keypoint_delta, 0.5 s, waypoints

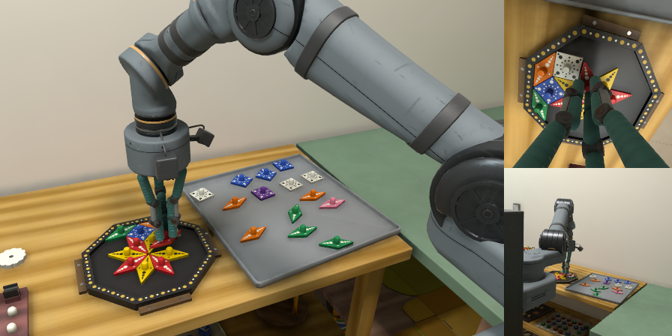R -141 488 630, 0 100 0, 99 0 -15, 11. Base. Camera 535, 1 49 87, 100 -3 0

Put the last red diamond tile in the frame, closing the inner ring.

R500505501502500498493500500
